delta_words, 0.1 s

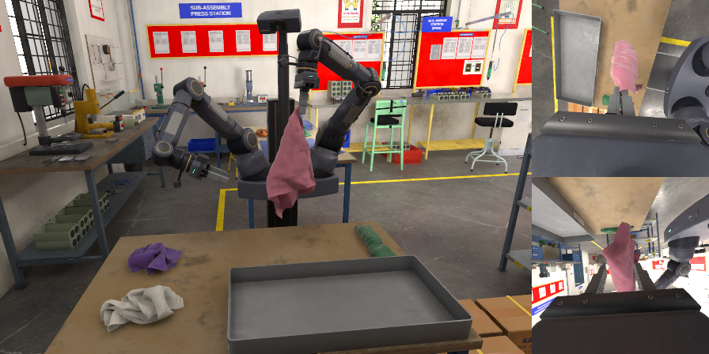R -151 374 1127, 90 42 8, -9 0 100, 50. L 117 157 1163, -13 98 -15, -18 13 97, 2. Base. Camera 665, -1 32 95, 100 3 0

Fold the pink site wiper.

R right 0 L right 0 tipaway 0 close 2 B500500500
